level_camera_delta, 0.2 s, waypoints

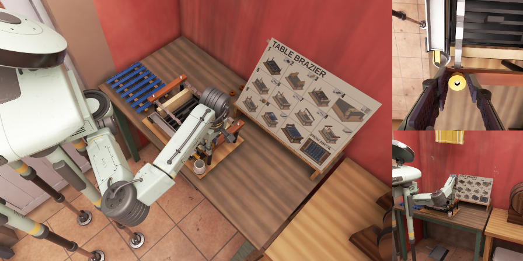R 52 852 484, 0 100 0, 70 0 72, 34. Base. Camera 1022, 0 84 54, 100 0 0

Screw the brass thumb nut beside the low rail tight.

R501500499500533500488 B500500500
